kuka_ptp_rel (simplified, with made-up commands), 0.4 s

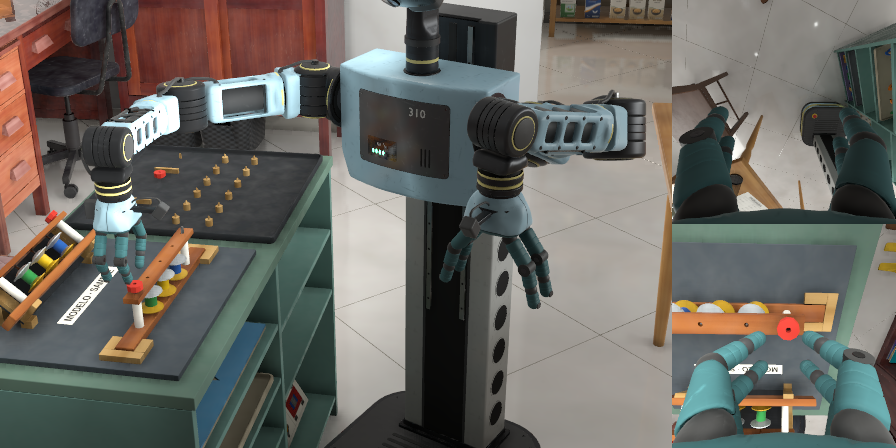R joints 93 34 -85 61 88 -97 1, 599 -257 138, 0 0 -100, 90 43 0, 37, tips 18 -26 131, 19 27 131, -19 26 131, -19 -26 131. L joints 126 53 -111 68 -74 105 -77, 519 403 276, 0 0 -100, 0 -100 0, 112, tips 19 66 131, 19 -66 131, -19 -66 131, -19 66 131. Torso joints 603. Base. Camera 1622 954 947, -73 -54 -43, -59 81 -2

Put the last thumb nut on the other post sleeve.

R: PTP_REL {A1 -1.95, A2 19.53, A3 2.14, A4 22.29, A5 1.29, A6 -0.77, A7 -5.28}
